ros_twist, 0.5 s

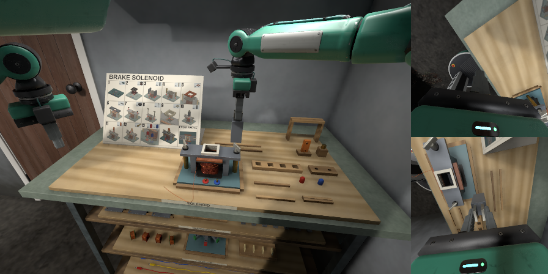R 502 -318 203, 0 0 -100, 99 -15 0, 23. L 377 193 177, 1 0 -100, 64 -77 1, 0. Base. Camera -66 -195 448, 86 -2 -50, -3 -100 0

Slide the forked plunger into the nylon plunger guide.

right_twist: {linear: {x: -0.128, y: 0.160, z: 0.058}, angular: {x: 0.00, y: 0.00, z: 0.00}}
right_gripper: {position: 0.000}
left_twist: {linear: {x: 0.000, y: 0.001, z: 0.000}, angular: {x: 0.00, y: 0.00, z: 0.00}}
left_gripper: {position: 0.000}
cmd_vel: {linear: {x: 0.000, y: 0.000}, angular: {z: 0.000}}
